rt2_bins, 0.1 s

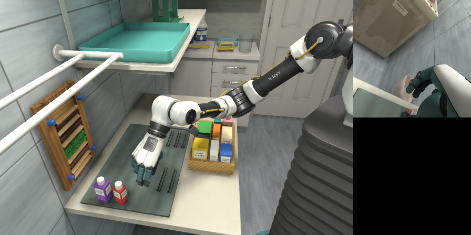R 511 -412 142, 10 -14 -99, 90 44 3, 32, tips 15 23 124, 24 70 125, 6 70 125, -10 40 66, -21 39 60. Base. Camera 788 49 696, -55 -64 -54, -75 66 -2

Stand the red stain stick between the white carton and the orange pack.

0 128 128 128 128 128 128 169 128 128 128 128 128 128 128 128 128 128 128 128 128 128 128 136 131 128
